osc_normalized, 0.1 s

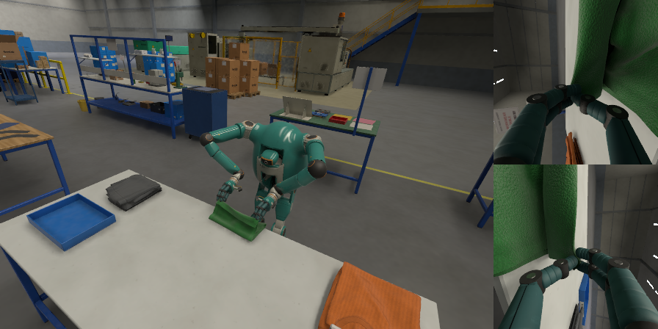R 517 -126 99, 96 7 -27, 27 3 96, 0, tips 0 -6 141, 12 8 145, -12 8 146. L 538 128 99, 96 -8 -26, -26 2 -97, 0, tips 0 2 141, 12 0 142, -12 -10 147. Base. Camera 1433 555 909, -78 -44 -45, -51 86 5

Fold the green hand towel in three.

[-0.012, 0.002, -0.016, 0.001, -0.011, 0.025, 1.00, 0.000, 0.000, 0.000, 0.000, 0.000, 0.000, 0.000, 0.000, 0.000, -0.012, 0.006, -0.014, 0.006, -0.026, -0.013, 1.00, 0.000, 0.000, 0.000, 0.000, 0.000, 0.000, 0.000, 0.000, 0.000, 0.000, 0.000, 0.000]
